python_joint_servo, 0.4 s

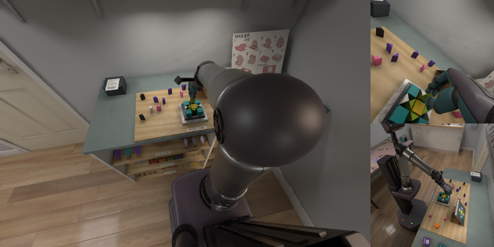R joints -65 7 -73 112 20 30 -19, 507 -4 954, 0 0 -100, 100 -1 0, 4, tips 15 36 124, 24 54 125, 6 56 125, -10 43 56, -22 42 51. Torso joints 542. Base. Head -12 54. Camera 12 139 1418, 57 -12 -81, -20 -98 0
arm.servo_j([-1.139, 0.122, -1.274, 1.961, 0.356, 0.518, -0.340])
arm.gripper.move(0.004)
arm.move_thumb(0.015, 0.036, 0.124)
arm.move_index(0.024, 0.054, 0.125)
arm.move_middle(0.006, 0.056, 0.125)
arm.move_ring(-0.010, 0.043, 0.056)
arm.move_little(-0.022, 0.042, 0.051)
torso.move(0.542)
base.move(0.000, 0.000, 0.000)
head.move(-0.204, 0.949)

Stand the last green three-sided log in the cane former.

arm.servo_j([-1.104, 0.162, -1.242, 1.966, 0.382, 0.510, -0.361])
arm.gripper.move(0.000)
arm.move_thumb(0.016, 0.044, 0.122)
arm.move_index(0.023, 0.050, 0.124)
arm.move_middle(0.006, 0.052, 0.123)
arm.move_ring(-0.010, 0.044, 0.055)
arm.move_little(-0.021, 0.041, 0.052)
